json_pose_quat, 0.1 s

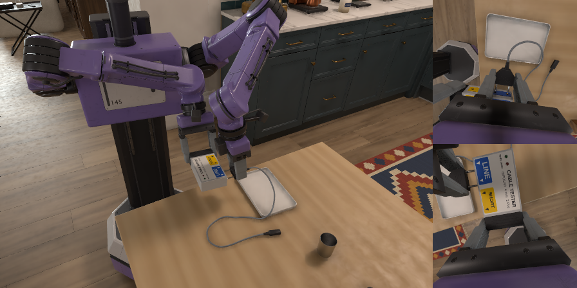R 397 148 911, 36 1 -93, 3 -100 0, 70. L 492 226 918, -1 15 -99, 100 3 0, 39. Camera 1053 -13 1454, -76 24 -60, 30 95 0
{"right": {"position": [0.397, 0.148, 0.911], "rotation": [0.003, -0.983, -0.017, -0.185], "gripper": 0.070}, "left": {"position": [0.492, 0.226, 0.918], "rotation": [0.056, -0.693, -0.717, -0.052], "gripper": 0.039}}

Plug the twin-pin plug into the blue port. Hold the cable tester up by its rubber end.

{"right": {"position": [0.397, 0.148, 0.912], "rotation": [0.004, -0.982, -0.017, -0.187], "gripper": 0.060}, "left": {"position": [0.492, 0.219, 0.918], "rotation": [0.056, -0.696, -0.714, -0.052], "gripper": 0.029}}
